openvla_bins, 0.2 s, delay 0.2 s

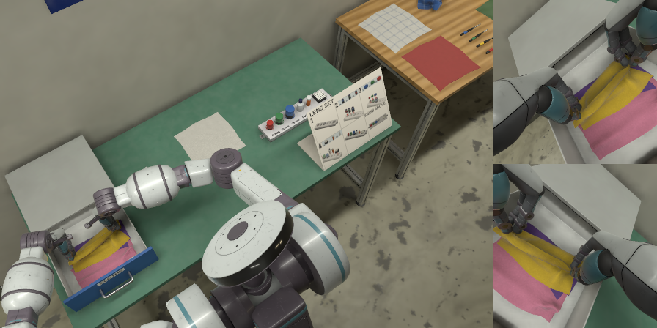R -533 258 1813, 22 71 67, -65 -40 65, 0, tips 23 62 150, 30 80 154, 6 55 152. L -685 351 1763, 22 71 67, 39 56 -73, 0, tips 20 -47 154, 30 -63 155, 6 -59 154. Base. Camera 1742, -5 -53 -85

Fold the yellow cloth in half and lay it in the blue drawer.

129 129 128 126 129 127 0 128 128 128 128 128 128 128 128 128 129 129 128 127 129 127 0 128 128 128 128 128 128 128 128 128 128 128 128
